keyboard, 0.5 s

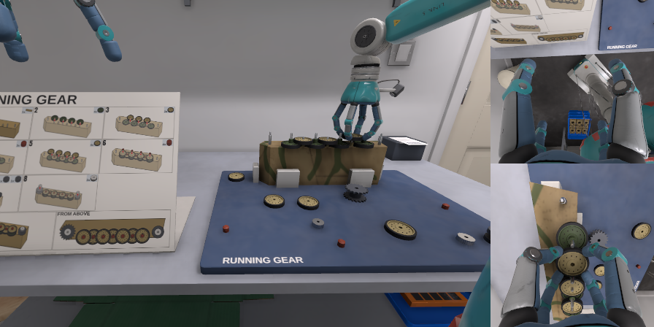R 280 116 519, 0 100 0, -70 0 -72, 43, tips 0 -27 123, 28 0 123, 0 29 123, -29 0 123. L -193 -35 190, 0 100 0, 73 0 68, 126, tips 0 73 123, 73 0 123, 0 -73 123, -73 0 123. Base. Head -43 21. Camera 1077, 0 36 93, 100 0 0

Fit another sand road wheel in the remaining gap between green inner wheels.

R> f10 x15
